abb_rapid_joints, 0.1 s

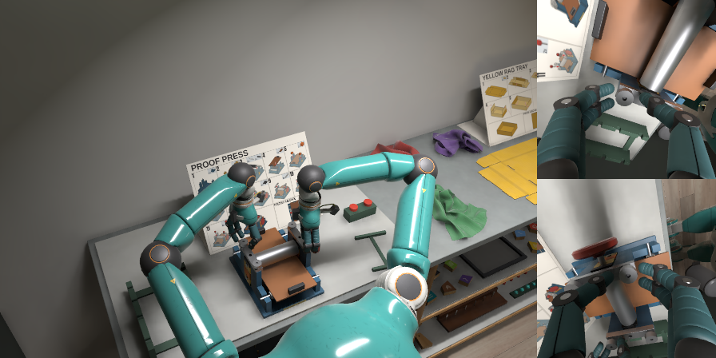R joints 146 80 -89 123 -59 91 94, 387 -177 163, 1 -1 -100, -93 37 -1, 33, tips 0 -26 145, 12 24 146, -12 24 146. L joints 134 37 -73 80 -71 100 -91, 490 -31 164, 0 0 -100, -97 -23 0, 34, tips 0 27 146, 12 -25 147, -12 -24 147. Torso joints 375. Base. Camera -372 443 1177, 65 -42 -63, -54 -84 0
T_ROB_R: MoveAbsJ [146.5,80.3,-89.0,123.2,-58.6,90.8,94.1], vmax, fine, tool0;
T_ROB_R: g_MoveTo 33.4;
T_ROB_R: Set_thumb [0.0,-26.3,145.2];
T_ROB_R: Set_index [11.5,24.1,145.9];
T_ROB_R: Set_middle [-11.5,24.4,146.2];
T_ROB_L: MoveAbsJ [134.3,36.7,-72.8,80.3,-71.3,100.4,-91.1], vmax, fine, tool0;
T_ROB_L: g_MoveTo 34.3;
T_ROB_L: Set_thumb [0.0,26.8,145.6];
T_ROB_L: Set_index [11.5,-24.7,146.5];
T_ROB_L: Set_middle [-11.5,-24.5,146.6];
Set_torso [375.5];
Set_base [0.0,0.0,0.0];

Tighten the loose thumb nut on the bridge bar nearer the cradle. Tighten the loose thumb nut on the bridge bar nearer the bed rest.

T_ROB_R: MoveAbsJ [143.0,80.2,-84.4,123.2,-59.1,92.4,66.0], vmax, fine, tool0;
T_ROB_R: g_MoveTo 33.5;
T_ROB_R: Set_thumb [0.0,-26.2,145.1];
T_ROB_R: Set_index [11.5,24.3,145.9];
T_ROB_R: Set_middle [-11.5,25.0,146.1];
T_ROB_L: MoveAbsJ [136.8,37.1,-76.9,79.8,-68.5,98.0,-62.8], vmax, fine, tool0;
T_ROB_L: g_MoveTo 33.7;
T_ROB_L: Set_thumb [0.0,25.8,145.5];
T_ROB_L: Set_middle [-11.5,-24.7,146.2];
